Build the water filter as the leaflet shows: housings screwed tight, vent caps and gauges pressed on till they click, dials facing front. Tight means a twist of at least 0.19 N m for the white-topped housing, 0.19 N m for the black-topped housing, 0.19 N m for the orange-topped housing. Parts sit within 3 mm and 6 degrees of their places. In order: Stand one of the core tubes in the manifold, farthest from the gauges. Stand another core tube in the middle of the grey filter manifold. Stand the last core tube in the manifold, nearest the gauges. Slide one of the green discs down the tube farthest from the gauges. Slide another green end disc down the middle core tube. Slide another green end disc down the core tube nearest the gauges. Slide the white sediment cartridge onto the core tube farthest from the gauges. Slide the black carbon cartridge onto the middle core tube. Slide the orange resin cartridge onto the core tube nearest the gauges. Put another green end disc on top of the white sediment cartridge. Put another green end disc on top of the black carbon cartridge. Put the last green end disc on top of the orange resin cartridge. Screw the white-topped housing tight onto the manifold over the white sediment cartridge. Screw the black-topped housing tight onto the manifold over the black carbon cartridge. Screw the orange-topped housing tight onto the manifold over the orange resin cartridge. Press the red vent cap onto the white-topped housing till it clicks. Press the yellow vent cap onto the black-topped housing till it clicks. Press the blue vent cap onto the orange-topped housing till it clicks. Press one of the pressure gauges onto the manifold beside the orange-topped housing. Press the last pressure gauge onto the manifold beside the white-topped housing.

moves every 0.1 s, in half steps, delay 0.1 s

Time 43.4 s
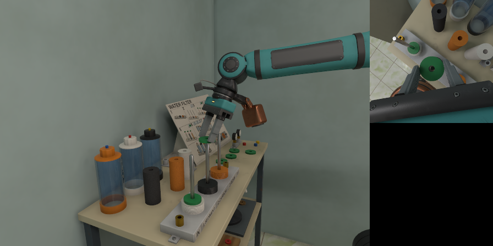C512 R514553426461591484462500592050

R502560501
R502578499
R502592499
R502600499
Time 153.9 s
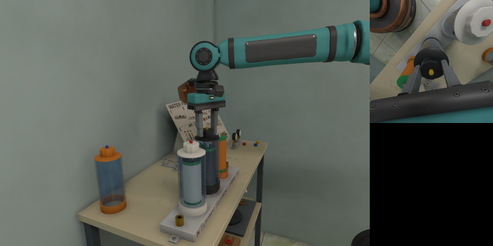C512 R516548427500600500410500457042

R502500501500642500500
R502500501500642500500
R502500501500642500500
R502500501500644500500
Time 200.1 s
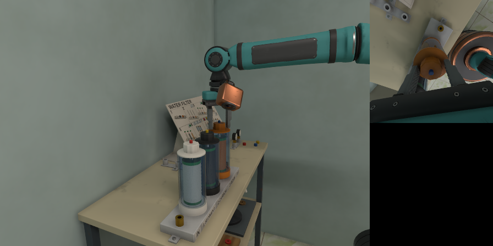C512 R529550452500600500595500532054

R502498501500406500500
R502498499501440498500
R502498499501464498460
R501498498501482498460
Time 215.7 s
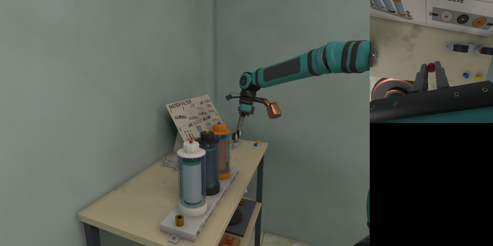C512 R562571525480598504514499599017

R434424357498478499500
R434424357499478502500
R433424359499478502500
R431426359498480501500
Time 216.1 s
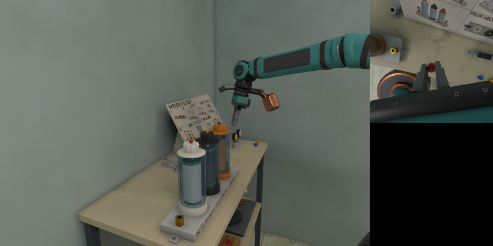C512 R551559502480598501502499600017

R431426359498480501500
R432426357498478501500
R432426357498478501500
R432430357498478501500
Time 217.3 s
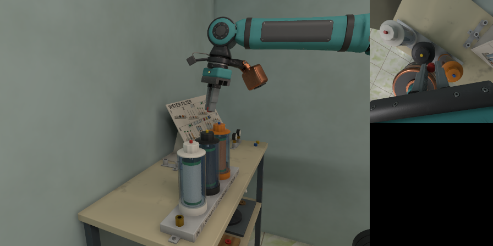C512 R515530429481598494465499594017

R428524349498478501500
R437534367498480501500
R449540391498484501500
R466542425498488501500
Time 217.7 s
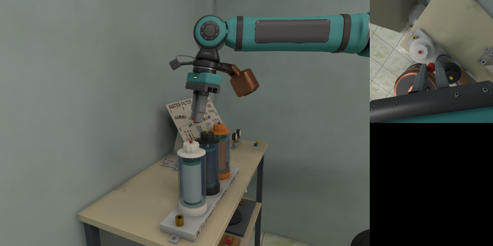C512 R506534408482598491455499590017

R481538457
R493528481
hold
hold
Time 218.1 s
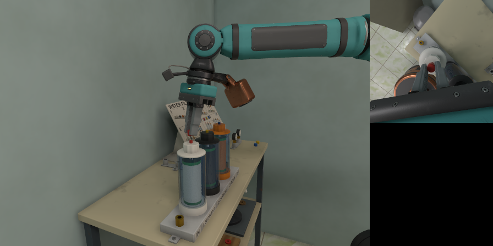C512 R502540401482598490452500588017

hold
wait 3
R503498503
hold
R505496504
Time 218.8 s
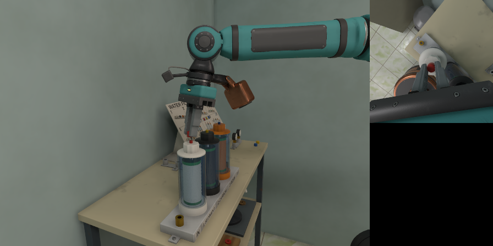C512 R502541401482598490452500588017

R504496501
hold
hold
R502502499
R504506499
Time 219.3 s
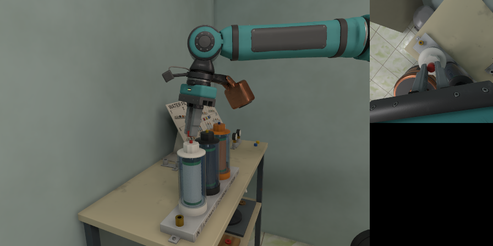C512 R502541401482598490452500588017

R504516499
R504524501
R502530501
R502530501
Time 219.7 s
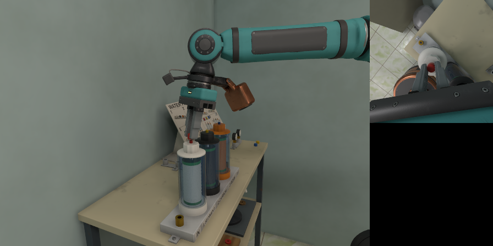C512 R502544401482598490452500588017

hold
hold
R502506501501500498500
R502500501
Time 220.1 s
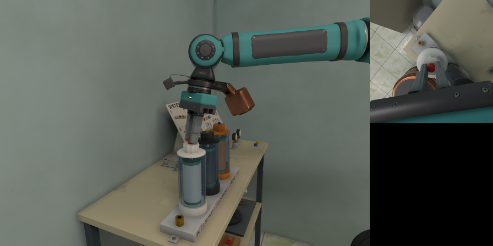C512 R502545401481598490452500588017

R502496501
R502490499
hold
hold
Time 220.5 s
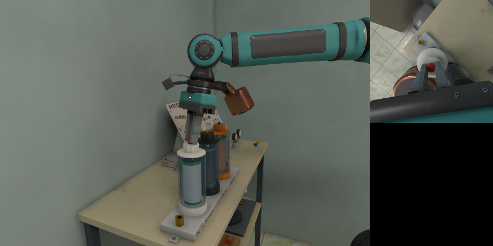C512 R502545401482598490452500588017

hold
R502490501499500502513
hold
hold
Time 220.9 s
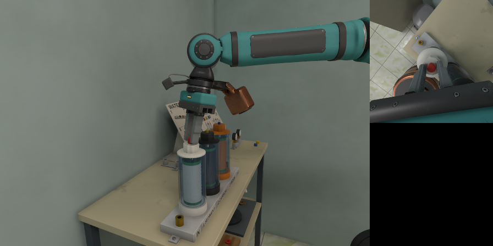C512 R502545401482598490452500588030

hold
R504488501
R504470499
R510448509
R519432528502500499500
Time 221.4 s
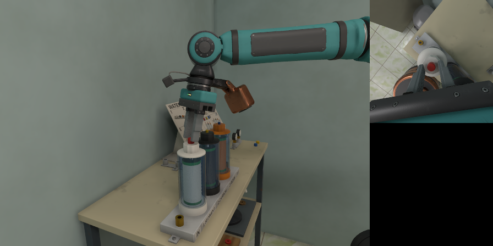C512 R502543401482598490452500588030

R538436561502500499503
R559454597503498497500
R578480625
R587502638502498494500
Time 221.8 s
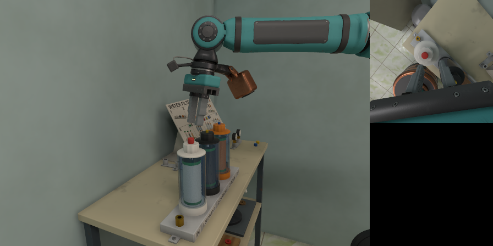C512 R508533412483598491451500587033

R591518644504500495500
R591526646504500493500
R592528648
R590532647504500495500
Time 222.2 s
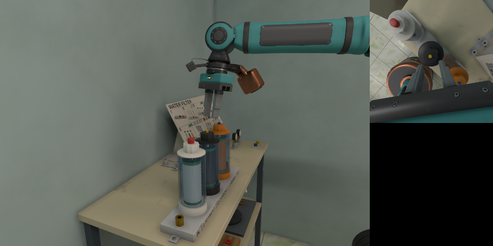C512 R520535432485598491451500587033

R590532647504500495500
R591534646506500493500
R591536646506500493500
R591540646506500493500
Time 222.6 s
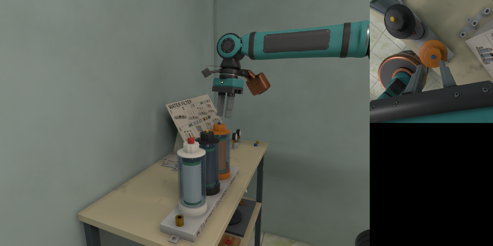C512 R536541459488599492450500587033

R591542644
R589546643504498493500
R589548643
R587550642506498493500
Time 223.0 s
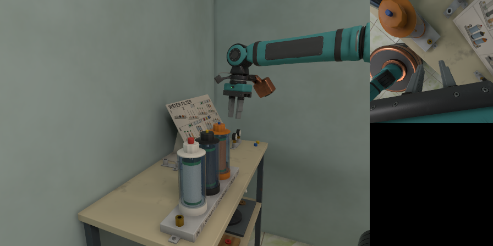C512 R548547479490599494450500587033

R589552643506500493500
R587554642506500493500
R588556641
R586558640504500495500
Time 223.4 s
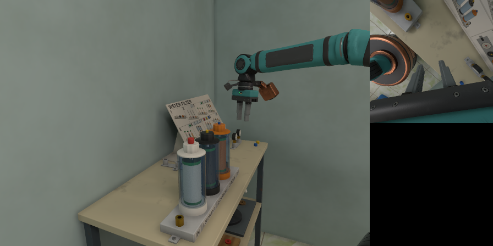C512 R562555503493600495449500586033

R586560640506500493500
R586562640
R584562639506498493500
R585562637
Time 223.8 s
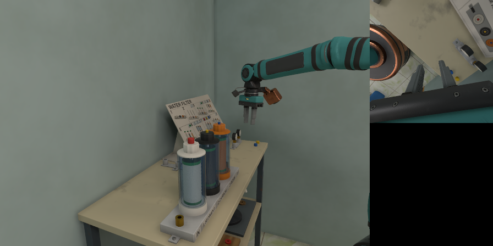C512 R576565526495600497449500586033

R585564637504500493500
R583568635504500493500
R575578620
R560590595
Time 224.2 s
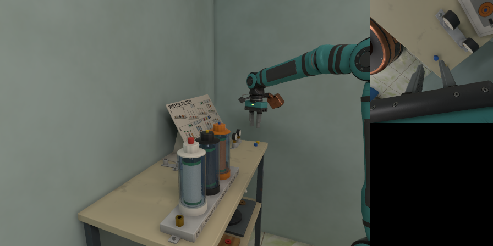C512 R591577551499600498448501586033

R540588564503500497500
R521574533
R509550513
hold
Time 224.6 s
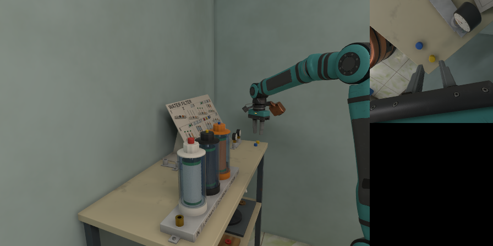C512 R597589561500600499448501585033

hold
R501502498502500501500
hold
R501498498
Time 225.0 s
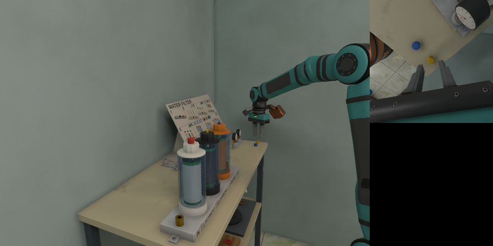C512 R597593562500600500448500585033

R501500498
R499514498
R499532496
R499544496
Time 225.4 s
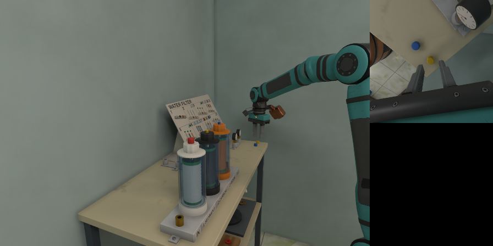C512 R597594562500600500448500585033

R499544496
R499530496
R499514496500500500467
hold
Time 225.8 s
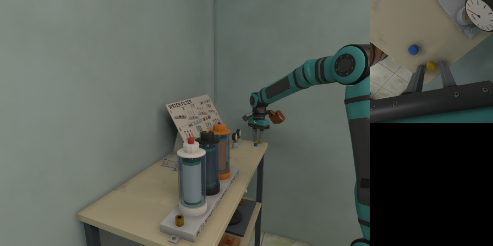C512 R597601562500600500448500585033

hold
hold
R501494498
R499478498
R496454493
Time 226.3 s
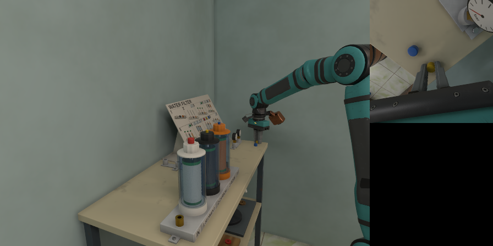C512 R597601561500600500448500585017

R483420472
R468394447
R450386414
R436392392
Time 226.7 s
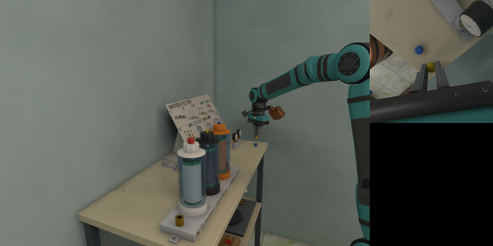C512 R595591558500600500448500586017

R428404377500498500500
R422414369
R421420366
R419422364
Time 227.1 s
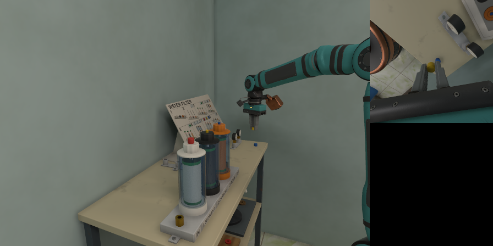C512 R584575540500600501448499585017

R419422364
R417424363
R418428361
R416430361
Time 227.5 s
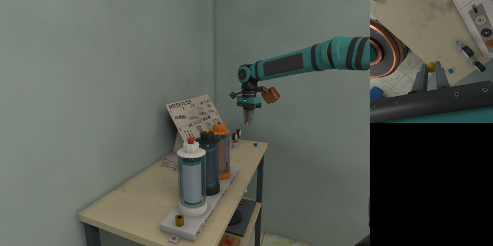C512 R571563518501600501448499585017

R416432361
R416436361498498501500
R415440358
R415442356
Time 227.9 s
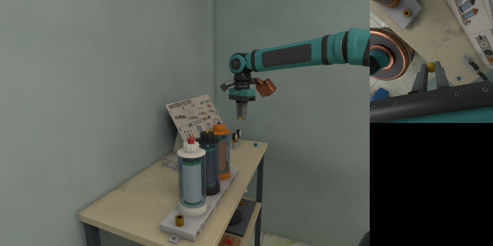C512 R557552496501600501447499585017

R415446356
R413448356
R413452356
R412456353
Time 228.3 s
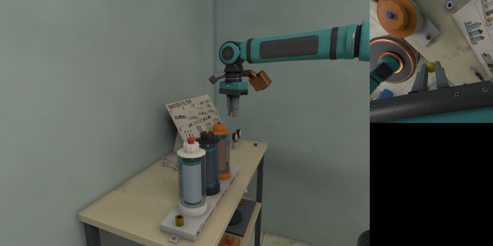C512 R543543473501600501447499585017

R412458353
R412458353498498501500
R415462358
R419472366
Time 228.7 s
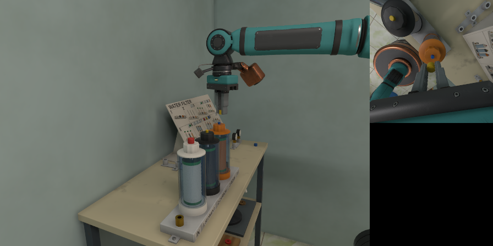C512 R529536450500600501447499585017

R433502388
R450530414
R470546447
R485546473
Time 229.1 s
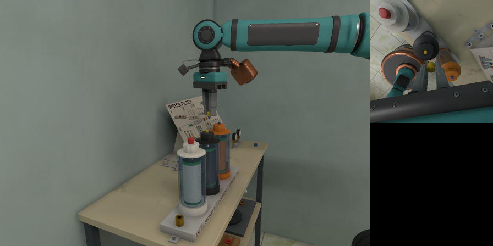C512 R518535430500600501446499584017

R495532488
hold
hold
R502500501
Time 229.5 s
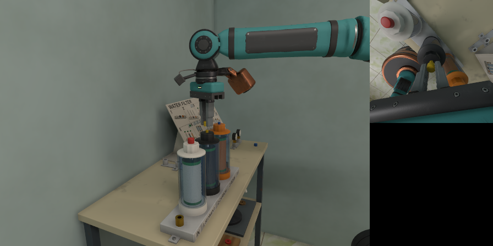C512 R515541427500600500446500584017

hold
hold
R504502501
R504506501
R504516501
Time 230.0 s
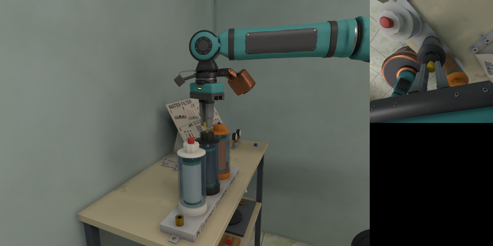C512 R515541427500600500446500584017

R504524501
R504530499
R502530499
R502520499
